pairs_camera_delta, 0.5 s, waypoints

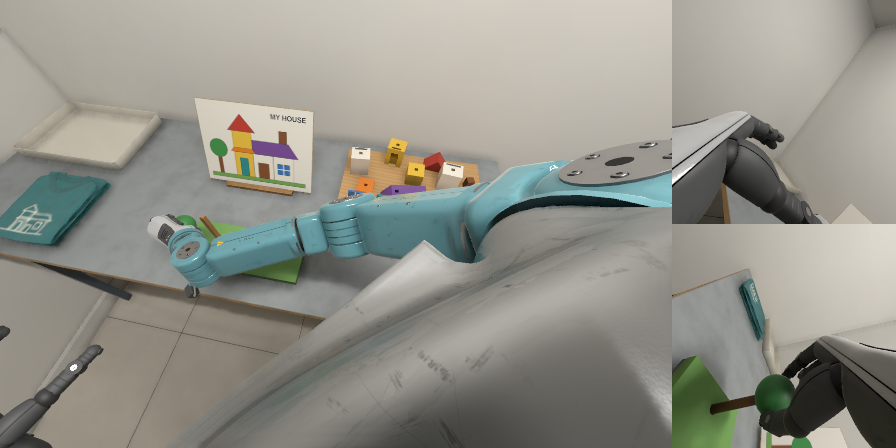R -370 3 624, -15 -17 97, -88 -43 -21, 27, tips 15 18 124, 16 75 126, 6 45 63. L -381 158 332, 15 -84 53, 96 26 14, 96, tips 15 12 123, 21 -106 124, 4 -106 125. Base. Head -38 58. Camera 642, 0 -53 -85

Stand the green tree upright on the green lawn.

R: position x=+0 y=+4 z=+8 rotation rx=-0.1 ry=+0.0 rz=+0.0 grip=-15 thumb thumb_x=+0 thumb_y=+17 thumb_z=-3 index index_x=+2 index_y=-17 index_z=-3 middle middle_x=+0 middle_y=+0 middle_z=+0 | base forward=+0 left=+0 turn_left=+0.0
